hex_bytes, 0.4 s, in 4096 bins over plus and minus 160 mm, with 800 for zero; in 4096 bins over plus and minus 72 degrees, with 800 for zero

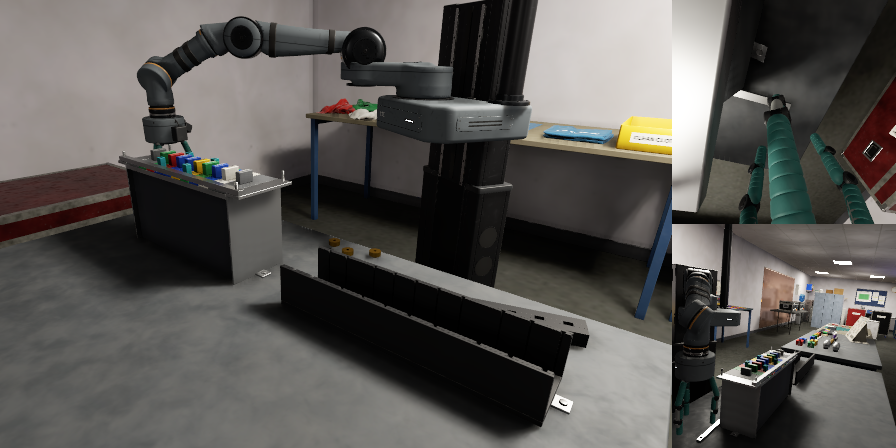R -436 346 1121, 1 100 0, -91 1 -42, 90. Base. Camera 408, 1 36 93, 100 -2 0

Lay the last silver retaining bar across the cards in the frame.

7FE7FF8478008008004C1800800800
